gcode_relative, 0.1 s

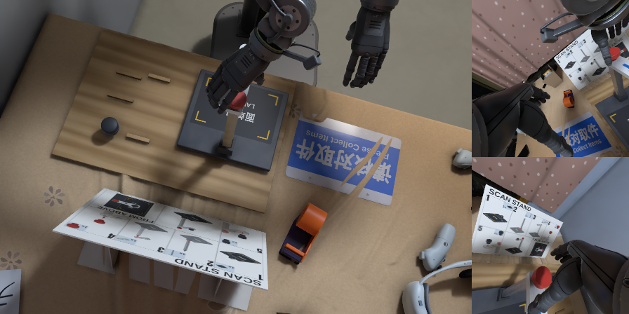R 622 -137 351, 0 0 -100, 67 -74 0, 81, tips 13 -10 103, 18 89 104, 3 90 105, -11 90 102, -24 88 85. L 543 62 398, 0 0 -100, -100 0 0, 81, tips 13 10 103, 18 -89 104, 3 -90 105, -11 -90 102, -24 -88 86. Base. Camera 1013 -186 1164, -31 6 -95, -8 99 9

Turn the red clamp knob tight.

T1 G91 G1 X-3.1 Y4.1 Z6.2 A0.0 B-0.1 C3.7 S80.6
T2 G91 G1 X-0.2 Y0.5 Z0.1
